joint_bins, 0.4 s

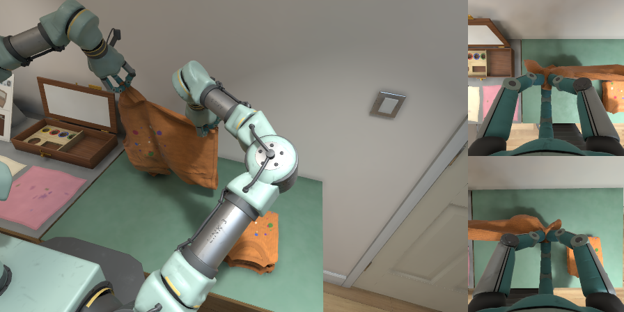R joints 125 29 -100 89 -117 97 -30, 610 -148 345, 53 0 -85, -43 -86 -27, 2, tips 0 -10 144, 8 4 143, -8 4 144. L joints 126 22 -89 74 -125 114 -46, 610 129 428, 52 0 -85, 43 -86 27, 3, tips 0 10 144, 9 -4 144, -8 -4 144. Torso joints 262. Base. Camera -70 -363 819, 76 13 -63, 25 -96 10

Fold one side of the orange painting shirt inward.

126 135 128 149 133 134 139 0 128 128 128 128 128 128 128 128 128 126 137 128 155 133 137 142 0 128 128 128 128 128 128 128 128 128 128 128 128 128
